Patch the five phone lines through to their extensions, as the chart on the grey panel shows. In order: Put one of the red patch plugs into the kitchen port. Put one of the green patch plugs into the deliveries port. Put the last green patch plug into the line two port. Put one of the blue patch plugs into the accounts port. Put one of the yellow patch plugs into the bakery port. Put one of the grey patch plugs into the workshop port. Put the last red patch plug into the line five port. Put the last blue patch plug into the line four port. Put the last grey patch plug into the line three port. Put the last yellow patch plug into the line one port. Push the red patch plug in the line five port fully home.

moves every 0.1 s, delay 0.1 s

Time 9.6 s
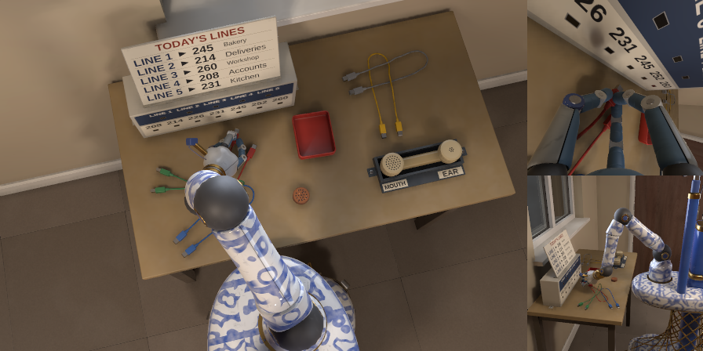C576 R473869369520558579591459508006t500487646i504502642m488510647e477753303

R493497498502475500500t500510495i497499498m511486491
R493500501502478500500t500511495i495498498m512485491
R494503505502483501500t500512494i495498497m513485490
R495504508501488501500i496498498
R497504508501492500500
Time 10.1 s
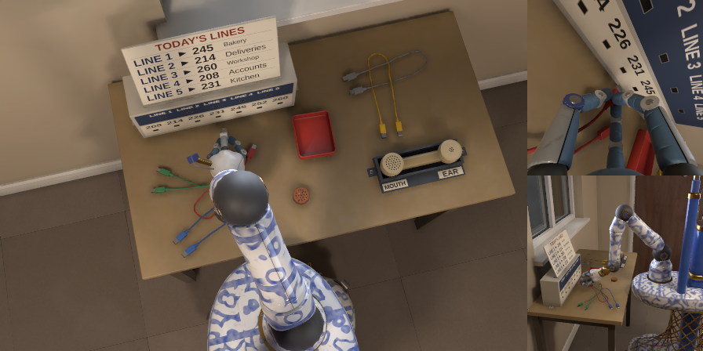C576 R468868369488555582581458540005t500487647i502502642m487509647e485753307

R498503507501496500500t500508496i502501501m508488494
hold
Rm509488493
Rt500510495i499499499
Rt500507497i502501501m506492496
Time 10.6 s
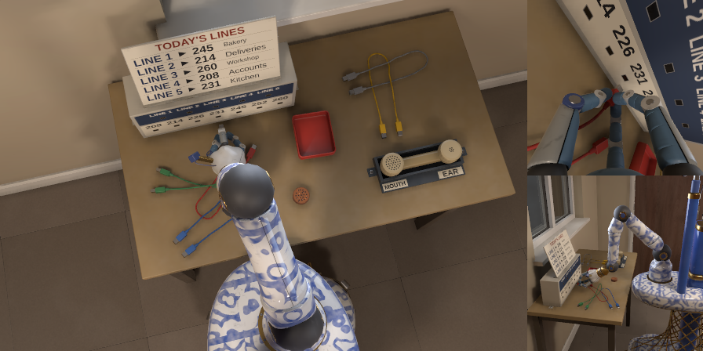C576 R467869372483554582579458544006t500486647i504503642m487509647e486755309

Rt500508496i501500500m507491495
Rt500509496i500499500m508490494
Rm509489494
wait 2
R500500502
R499500504499499500500
R499500504
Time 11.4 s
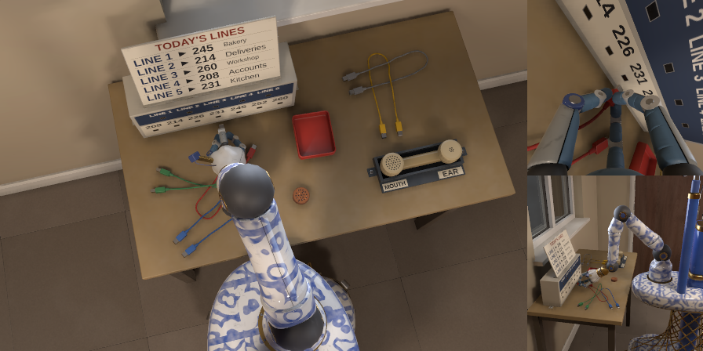C576 R467869372483555582579458544006t500486647i504502642m487509647e487755309

R498499504499500500500
R498499505498500499500
R498500505
R499500504499499500500
R499500505499499500500
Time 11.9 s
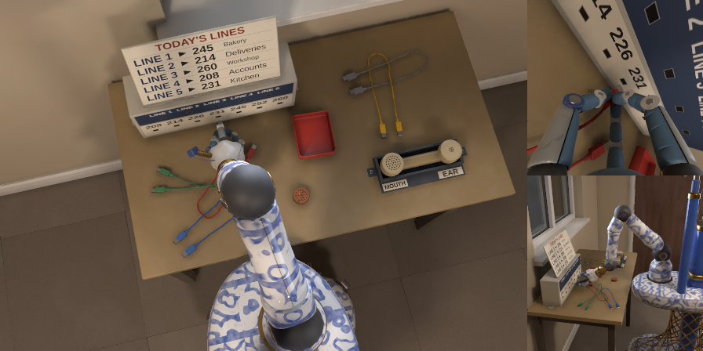C576 R466870375483557580579459546006t500486647i504502642m487509647e487754309

R499499505498500500500
R499500504498500500500
R499500504
R499500505
R499500506
